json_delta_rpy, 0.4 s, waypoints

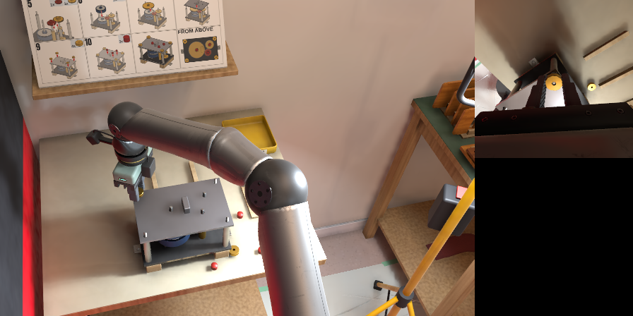R 662 -3 156, 0 0 -100, 66 -75 0, 24. Base. Camera -40 268 1100, 52 -41 -74, -56 -82 6

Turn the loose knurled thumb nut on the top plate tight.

{"arm": {"position": {"x": -2.0, "y": -0.3, "z": 0.0}, "rotation": {"roll": 0.1, "pitch": 0.2, "yaw": -52.9}, "grip": 0.00}, "base": {"forward": 0.0, "left": -0.1, "turn_left": 0.0}}
